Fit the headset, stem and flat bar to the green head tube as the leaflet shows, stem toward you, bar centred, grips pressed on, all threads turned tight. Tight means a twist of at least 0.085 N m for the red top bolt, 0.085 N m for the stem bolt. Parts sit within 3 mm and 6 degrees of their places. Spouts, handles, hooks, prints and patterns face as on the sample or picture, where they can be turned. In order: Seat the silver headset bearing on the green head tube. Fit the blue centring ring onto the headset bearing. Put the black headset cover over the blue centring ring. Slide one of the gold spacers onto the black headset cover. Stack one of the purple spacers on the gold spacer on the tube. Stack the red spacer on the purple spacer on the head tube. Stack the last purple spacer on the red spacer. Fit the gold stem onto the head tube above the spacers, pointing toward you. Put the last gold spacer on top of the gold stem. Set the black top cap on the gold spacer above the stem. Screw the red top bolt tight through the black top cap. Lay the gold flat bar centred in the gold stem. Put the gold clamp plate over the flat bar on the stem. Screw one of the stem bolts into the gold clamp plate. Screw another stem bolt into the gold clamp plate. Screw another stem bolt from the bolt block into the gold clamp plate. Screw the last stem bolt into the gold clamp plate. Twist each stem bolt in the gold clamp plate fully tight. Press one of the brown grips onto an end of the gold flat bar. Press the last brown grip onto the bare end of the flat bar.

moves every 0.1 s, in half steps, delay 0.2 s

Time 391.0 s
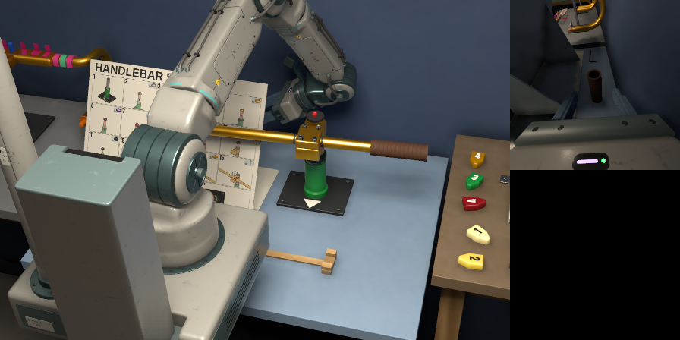C539 R481747603417550526530500595066e490645555

R477516506
hold
hold
hold
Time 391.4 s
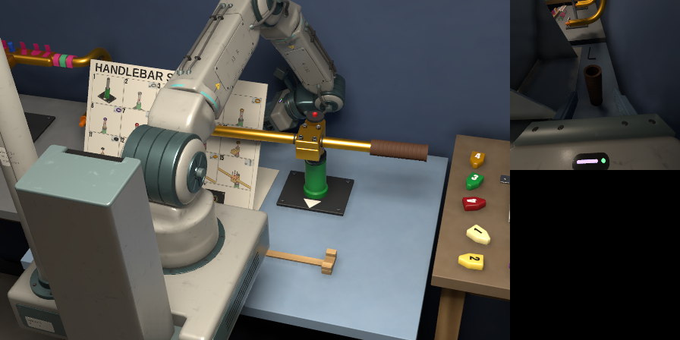C539 R476751604417550526530500595066e488649556

hold
hold
R489504504
R475510509500500500496
R467516509
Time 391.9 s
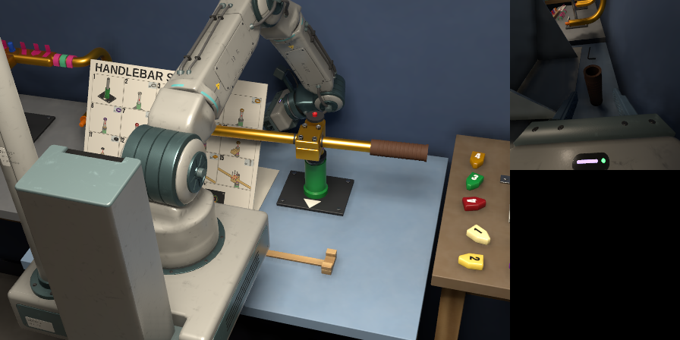C539 R476752604417550526530500595066e488649556

R469518509
R473516507
R477512508
R487508505
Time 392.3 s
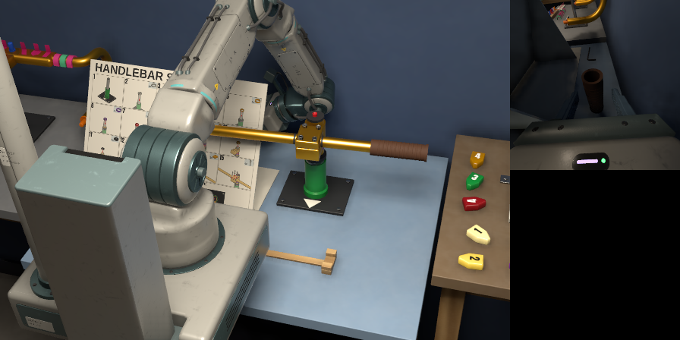C539 R470755606417550526530500595062e486650557

R496504501500500500497
R500500500500500500497
hold
hold
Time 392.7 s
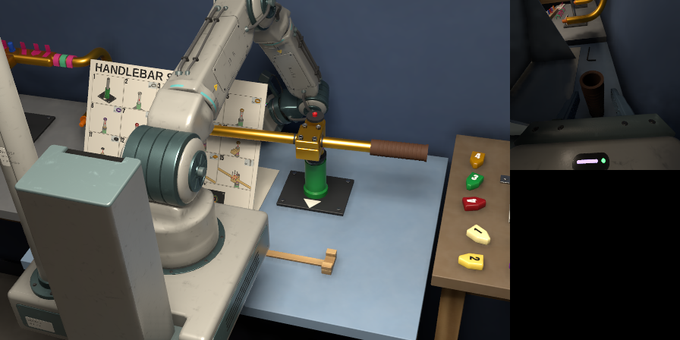C539 R468756607417550526530500595059e485651558

hold
R500500500500500500460
R500500500500500500460
R500500500500500500470
hold
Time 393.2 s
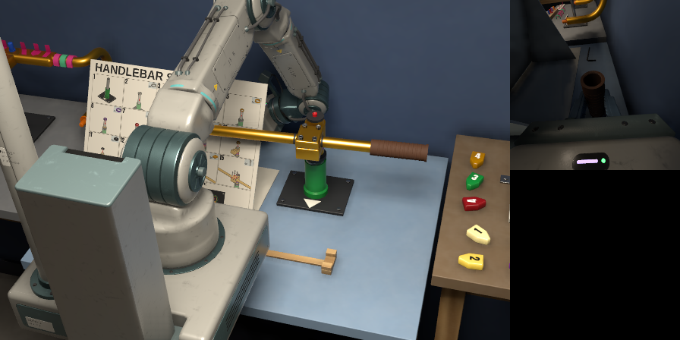C539 R468756607417550526530500595030e485651558

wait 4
R500482500
R504462499
R518440490e495454487
R535428479e502446480
R550412472498502501500e508434470
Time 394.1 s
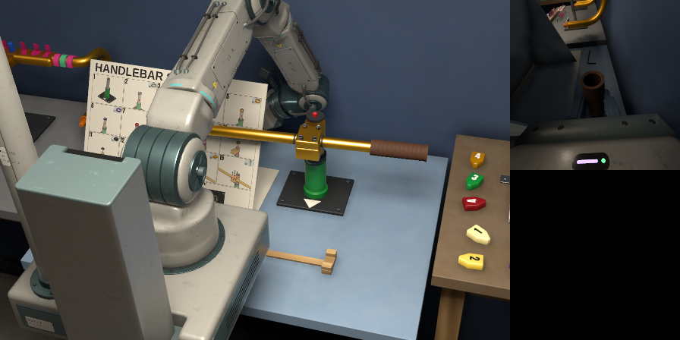C539 R468751607417550526530500595029e485648557

R561400468496504501500e512426462
R564392471494508500500
R562390478488510502500
R552390486479518505500
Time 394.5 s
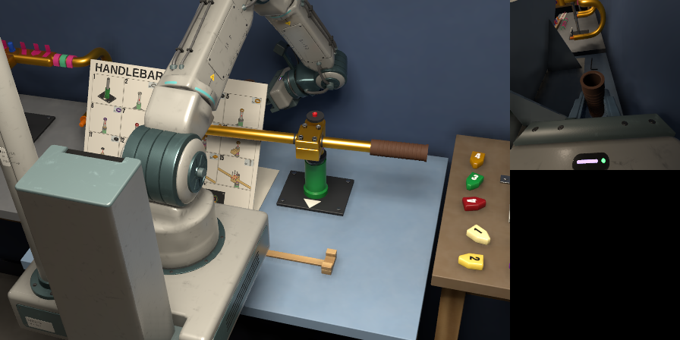C539 R481729601418551528534502594029e486630549

R538388493473528507500
R509382490469534513500e466422452
R483378483467536520500
R464378476469538528500
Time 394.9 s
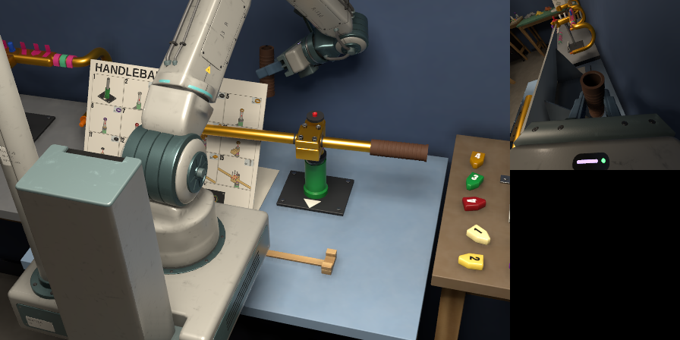C539 R489709599421552532547518587029e485619542

R456384471473538533500
R456404471481536536500
R460430476487534534500
R471460483490526527500
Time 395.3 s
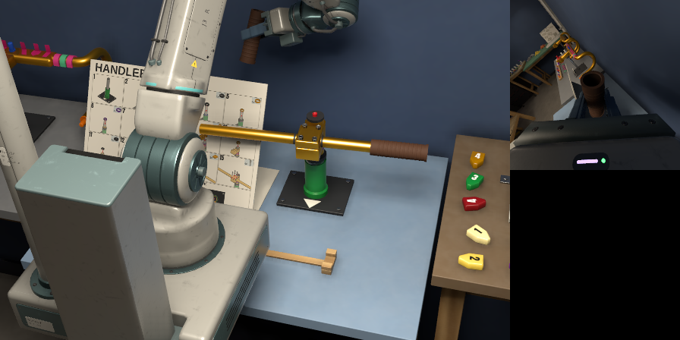C539 R482685593421544543561545565029e477602529

R482480489496516518500
R490492497
hold
R500500500
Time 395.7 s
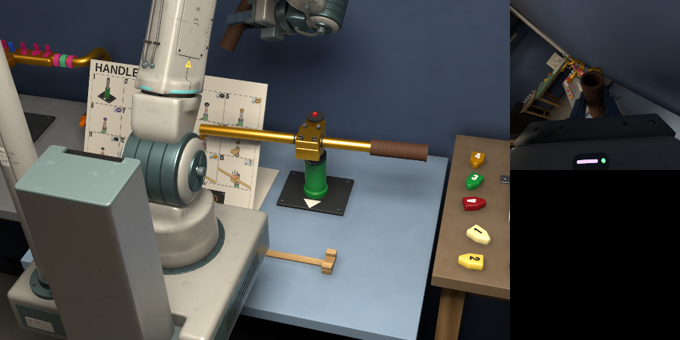C539 R476677590423534554562559552029e473595520

hold
B499500500
B491500500
B477500500
B460500500
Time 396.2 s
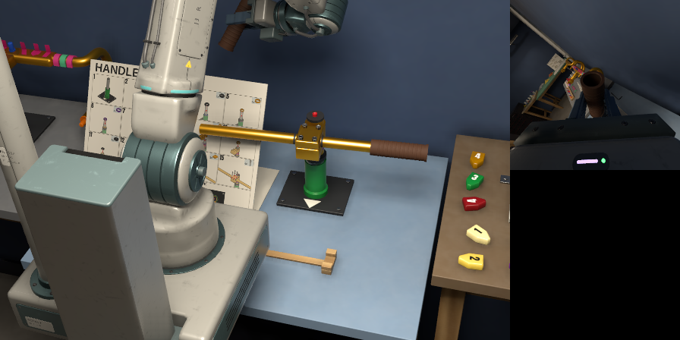C539 R476677590423534554562559552029e473595518

B448500500
B443500499
B445500499
B454500499
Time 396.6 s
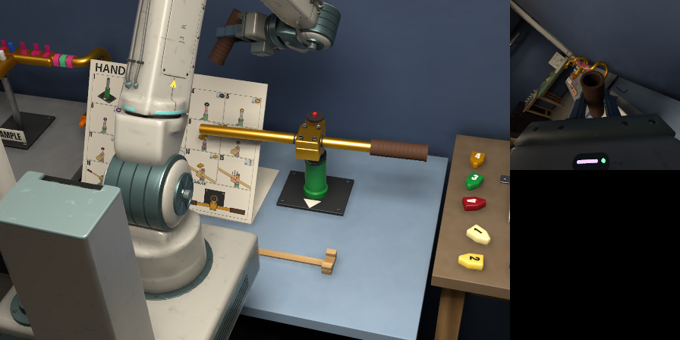C539 R471677574423533554562559552029e469595506

B467500500
B484500500
hold
hold
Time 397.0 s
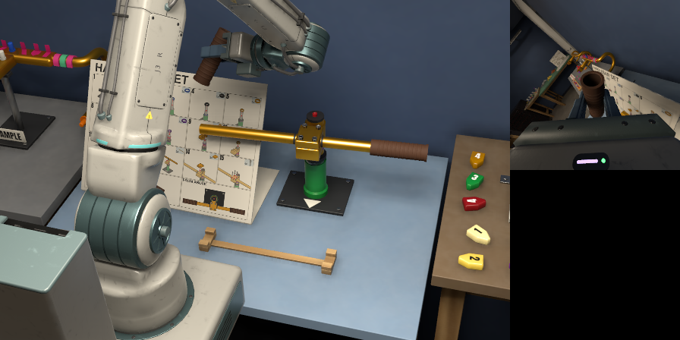C539 R465677556423533554562559552029e462595486

hold
hold
hold
hold
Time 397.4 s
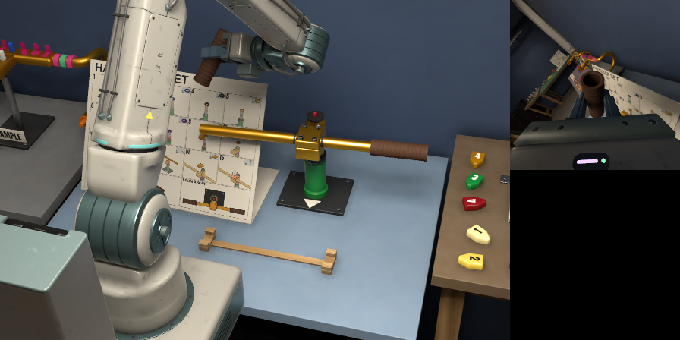C539 R466677557423533554562559552029e462595487

hold
hold
R496488506494506502500
R488482513487514505500
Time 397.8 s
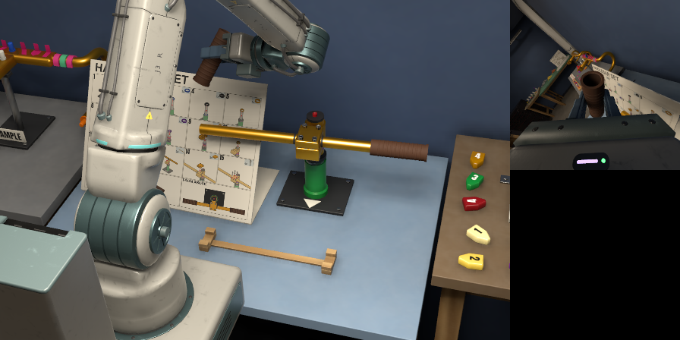C539 R466677557423533554562559552029e462595487

R476492523475526509500
R470514534467538514500
R464532542462546520500
R462544543460548525500
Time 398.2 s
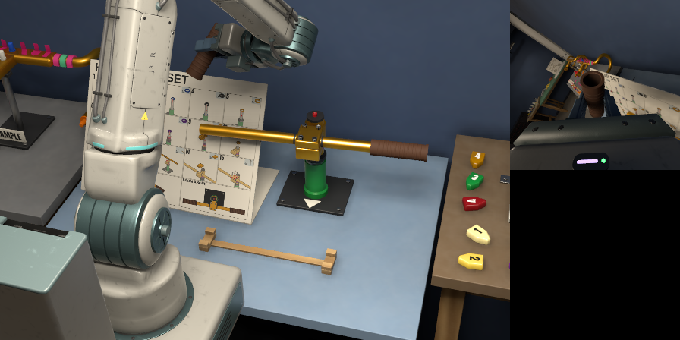C539 R462675561429537559565567536029e459592483

R461548539461548528500
R460550537464548532500
R458550532469550532500
R456550526472550535500
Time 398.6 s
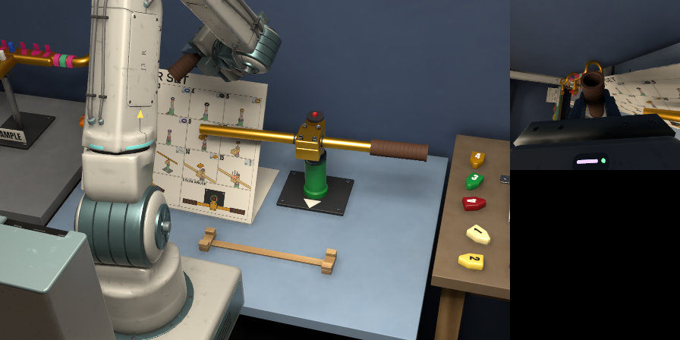C539 R454684569443544570556583493029e453591483

R453550512475548538500
R452550502478548541500
R450558486482546540500e468516528
R450568473487542536500e464526542
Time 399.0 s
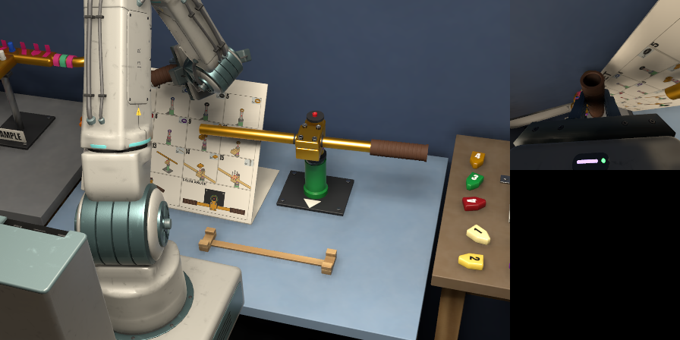C539 R444696574459545579519589459029e447593488

R464580475493530528500e473544562
R480588484496520518500
R491588493499510509500
R496578495499504504500
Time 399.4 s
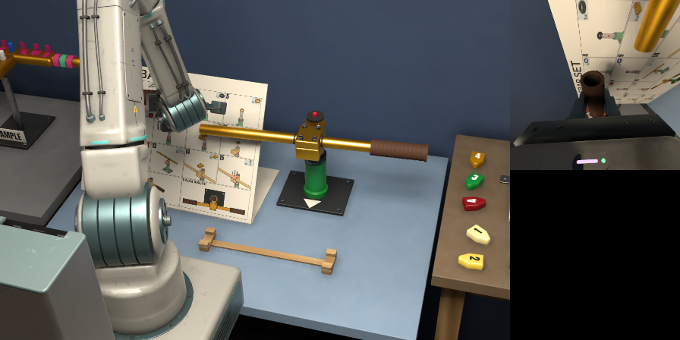C539 R436712569469544584490587452029e441601500

R511548494
R525518493
R523500494
hold
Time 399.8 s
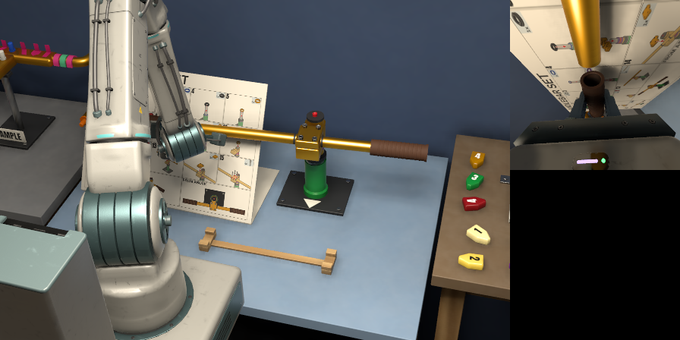C539 R437723568470543585488587451029e443611509

hold
hold
R511498494500502500500
R519498489
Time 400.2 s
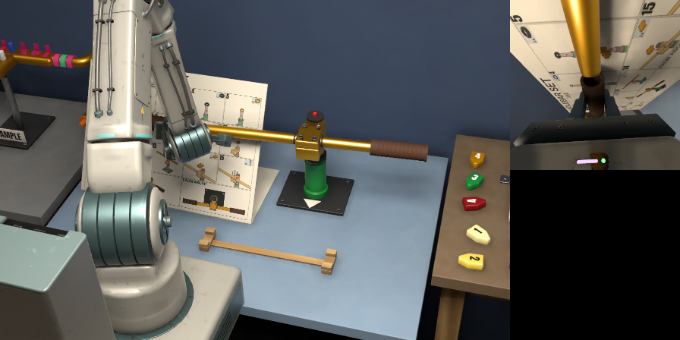C539 R439723567470543585488587451029e443611509

R521498488
R520498491
R517498494e504500501
R516498497
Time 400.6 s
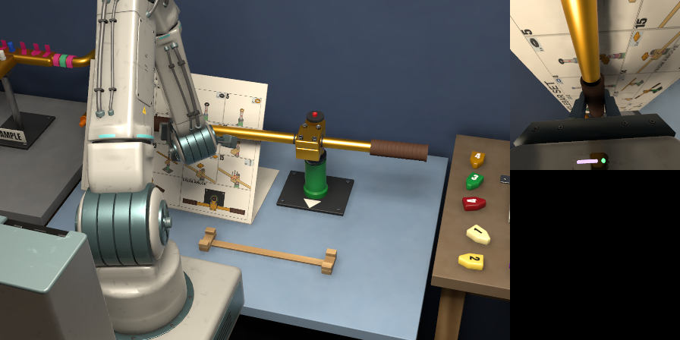C539 R442723566470543585487587452029e445610509

hold
R504500499
hold
hold
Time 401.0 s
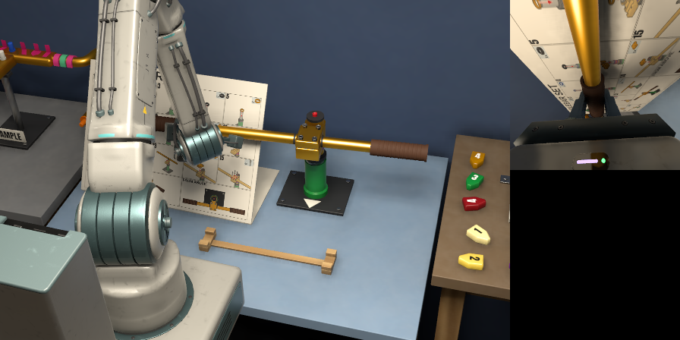C539 R444723565470543585487587451029e446610509

R518500496
R537500491
R555500487
R562500485
R564500484
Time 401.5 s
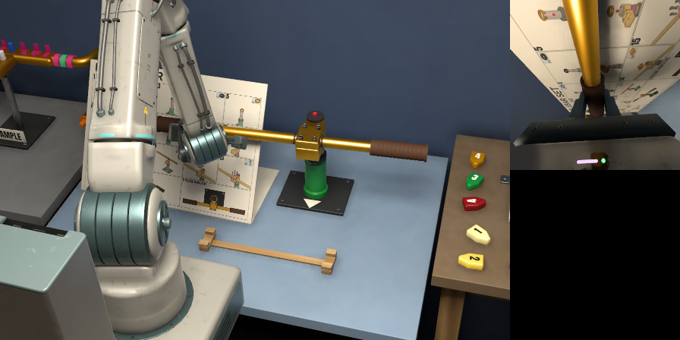C539 R448723564471543585487587452029e449611509

R566500483e535506498
R562500485500500500500e531506498
R553500488e529506498
R544498493e525504498
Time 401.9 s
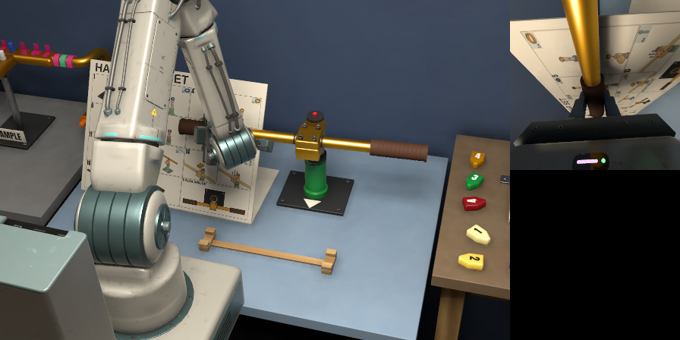C539 R463723560470543585487587451029e459612509

R537498498
R537500498
R544500499
R546502499499500498500
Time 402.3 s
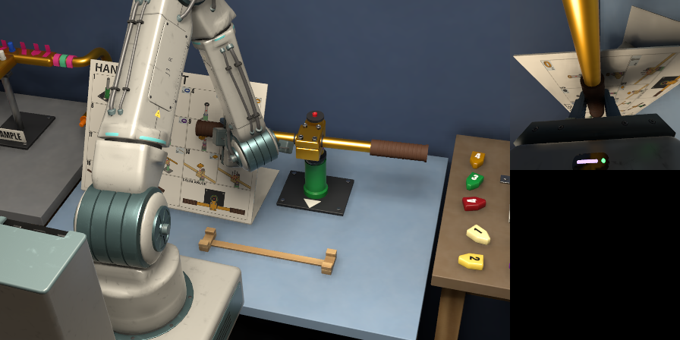C539 R468723559468543585487586451029e462613508

R547502501501500496500
R547502503501508496500
R550500504501516496500
hold
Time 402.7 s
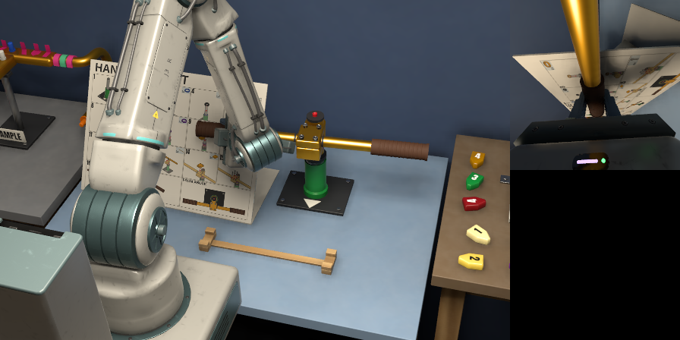C539 R468723558465543584488586451029e464613508

R546500499498508494500
R536500500
R523500500
R513502502
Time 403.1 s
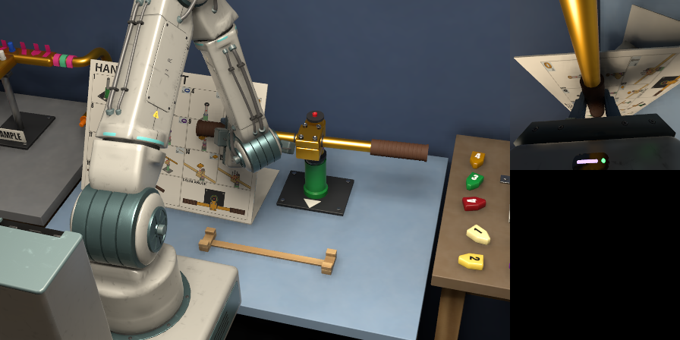C539 R469723559466542584487586451029e464613508

R504502501
R504500499499506496500
R503500497
R504500499499504498500
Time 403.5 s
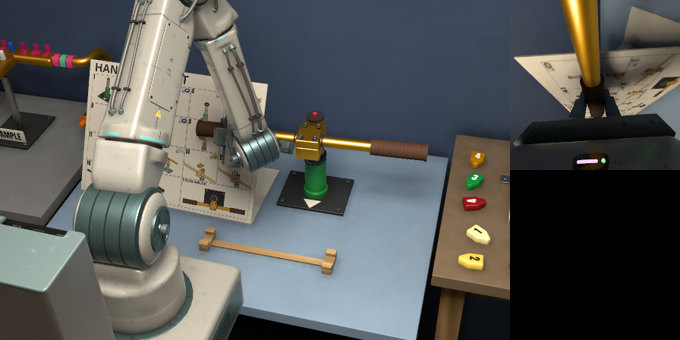C539 R469723559469543585487587452029e463613508

R502500499
hold
R501500497497502499500
R497500499
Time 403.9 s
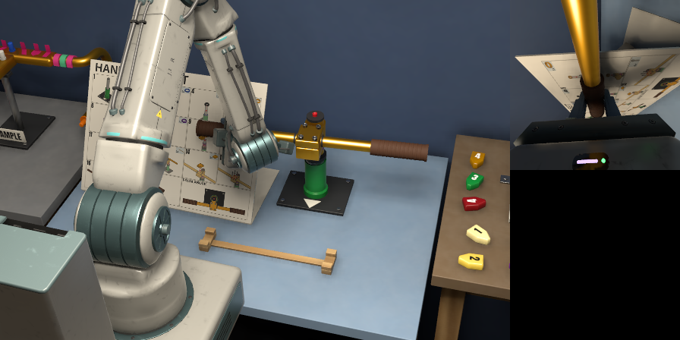C539 R469723559469542585487587452029e463613508

R492500501
hold
hold
R495500504498504501500
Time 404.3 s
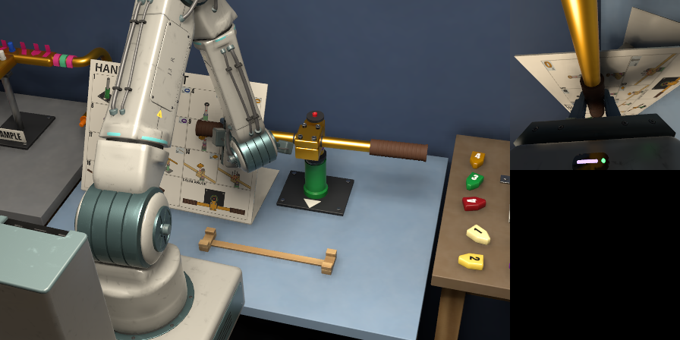C539 R468723559470543585487587452029e462612508

R496500508498508501500
R500500511497508499500
R499500509498508501500e484498502
R500498506
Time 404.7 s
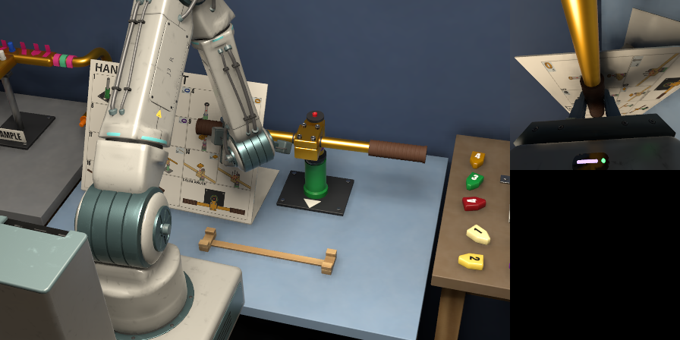C539 R468723561472543586486587452029e462612508

R500500500
hold
R499500498
hold
